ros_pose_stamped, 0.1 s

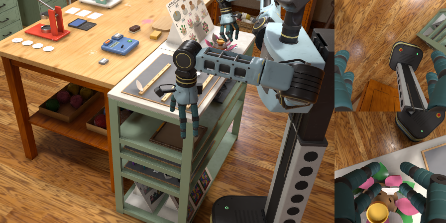R 143 -650 991, -24 31 -92, 68 73 6, 27, tips 19 -21 131, 19 22 131, -19 22 131, -19 -22 132. L 431 348 1190, 0 0 -100, 24 -97 0, 112, tips 19 66 131, 19 -66 131, -19 -66 131, -19 66 131. Base. Camera 491 1308 1918, -1 -81 -59, -100 -1 3
right_pose: {position: {x: 0.1434, y: -0.6504, z: 0.9907}, orientation: {x: -0.352, y: -0.914, z: -0.102, w: 0.173}}
right_gripper: {position: 0.0270}
right_thumb: {thumb_x: 0.0188, thumb_y: -0.0214, thumb_z: 0.1310}
right_index: {index_x: 0.0186, index_y: 0.0217, index_z: 0.1311}
right_middle: {middle_x: -0.0186, middle_y: 0.0220, middle_z: 0.1310}
right_ring: {ring_x: -0.0186, ring_y: -0.0218, ring_z: 0.1317}
left_pose: {position: {x: 0.4306, y: 0.3479, z: 1.1899}, orientation: {x: 0.992, y: 0.123, z: 0.000, w: 0.002}}
left_gripper: {position: 0.1117}
left_thumb: {thumb_x: 0.0186, thumb_y: 0.0661, thumb_z: 0.1310}
left_index: {index_x: 0.0186, index_y: -0.0661, index_z: 0.1310}
left_middle: {middle_x: -0.0186, middle_y: -0.0661, middle_z: 0.1310}
left_ring: {ring_x: -0.0186, ring_y: 0.0661, ring_z: 0.1310}
base: {forward: 0.0000, left: 0.0000, turn_left: 0.000}

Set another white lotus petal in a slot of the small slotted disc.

right_pose: {position: {x: 0.1266, y: -0.6617, z: 0.9778}, orientation: {x: -0.381, y: -0.901, z: -0.094, w: 0.184}}
right_gripper: {position: 0.0273}
right_thumb: {thumb_x: 0.0188, thumb_y: -0.0216, thumb_z: 0.1311}
right_index: {index_x: 0.0186, index_y: 0.0221, index_z: 0.1309}
right_middle: {middle_x: -0.0186, middle_y: 0.0181, middle_z: 0.1301}
right_ring: {ring_x: -0.0186, ring_y: -0.0186, ring_z: 0.1301}
left_pose: {position: {x: 0.4306, y: 0.3479, z: 1.1899}, orientation: {x: 0.992, y: 0.123, z: 0.000, w: 0.001}}
base: {forward: 0.0000, left: 0.0001, turn_left: 0.000}
